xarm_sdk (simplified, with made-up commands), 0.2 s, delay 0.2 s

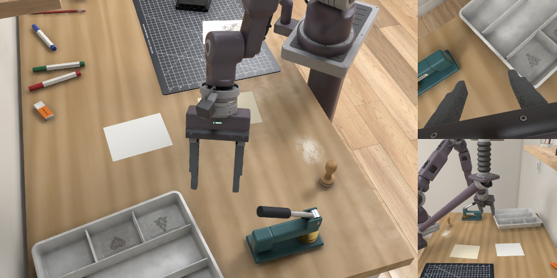R 536 -49 101, 42 18 -89, 41 -91 1, 66. Camera 981 193 824, -56 -32 -76, -49 87 -1
arm.set_servo_cartesian([536.4, -48.5, 100.8, 179.4, -27.2, 24.3])
arm.set_gripper_position(512)

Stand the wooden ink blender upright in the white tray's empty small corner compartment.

arm.set_servo_cartesian([457.4, 17.5, 99.8, 179.9, -29.0, 52.1])
